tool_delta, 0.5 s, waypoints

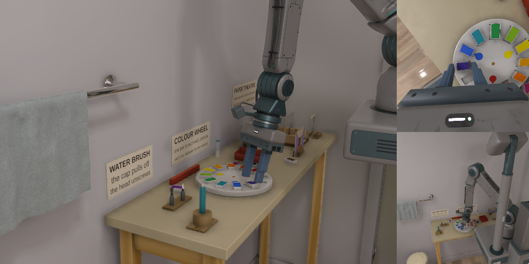R 137 357 978, -22 97 -13, -54 -1 84, 37. Base. Camera 402, 0 25 97, 100 -1 0

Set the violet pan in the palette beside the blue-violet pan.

R567539498507489467506 B500500500
